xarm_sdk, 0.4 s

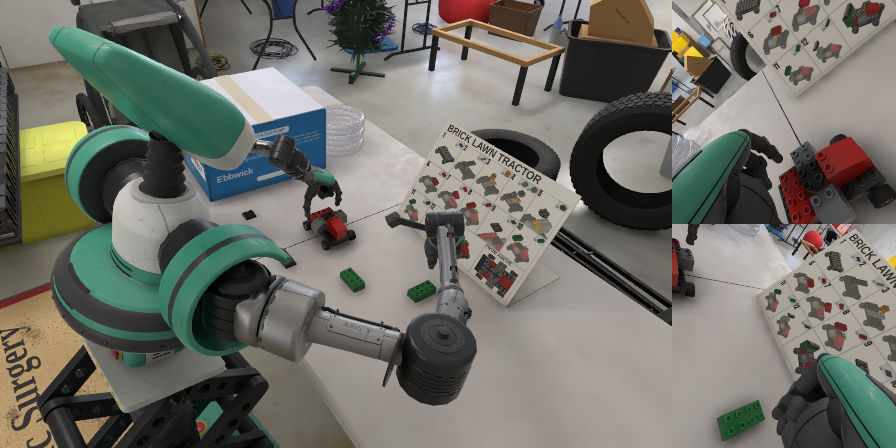R 587 -202 842, -1 -1 -100, 85 52 -1, 0, tips 21 44 80, 17 47 124, 7 44 74, -10 40 66, -22 39 60. L 558 159 813, 0 0 -100, -99 14 0, 54, tips 15 0 124, 14 -94 125, 7 -44 72, -10 -40 63, -22 -39 56. Base. Camera -144 -707 1629, 52 60 -62, 76 -65 1
right.set_servo_cartesian([586.6, -201.7, 842.0, -179.4, 0.3, 121.6])
right.set_gripper_position(0)
right.move_thumb(20.7, 44.2, 80.2)
right.move_index(17.3, 47.1, 124.3)
right.move_middle(6.6, 44.0, 74.4)
right.move_ring(-10.3, 39.9, 66.3)
right.move_little(-22.2, 38.9, 60.0)
left.set_servo_cartesian([558.3, 159.3, 812.7, 180.0, 0.0, -98.2])
left.set_gripper_position(475)
left.move_thumb(14.7, -0.1, 124.3)
left.move_index(14.3, -93.6, 124.9)
left.move_middle(6.5, -43.8, 71.8)
left.move_ring(-9.9, -40.2, 63.4)
left.move_little(-21.8, -39.4, 55.6)
base.move(0.0, 0.0, 0.0)

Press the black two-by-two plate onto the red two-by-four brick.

right.set_servo_cartesian([586.5, -201.7, 841.6, -179.4, 0.3, 121.7])
right.set_gripper_position(1)
right.move_thumb(20.7, 44.3, 79.9)
right.move_index(17.2, 48.5, 124.6)
right.move_middle(6.6, 44.0, 74.3)
right.move_ring(-10.4, 39.9, 66.2)
right.move_little(-22.0, 38.5, 60.2)
left.set_servo_cartesian([558.1, 159.4, 831.0, 179.9, 0.0, -98.3])
left.set_gripper_position(478)
left.move_thumb(14.8, 0.6, 124.2)
left.move_index(14.3, -93.5, 124.9)
left.move_middle(6.5, -43.3, 73.4)
left.move_ring(-10.0, -39.9, 65.9)
left.move_little(-21.2, -38.3, 59.0)
base.move(-0.1, 0.0, 0.0)
